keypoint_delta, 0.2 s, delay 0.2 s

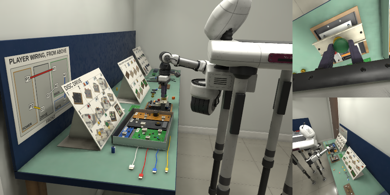R 117 394 1336, 0 100 -1, -32 -1 -95, 34. Base. Camera 1312, 1 30 95, 100 -2 0

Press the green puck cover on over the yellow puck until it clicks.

R502507505490500469511500533 B500500500
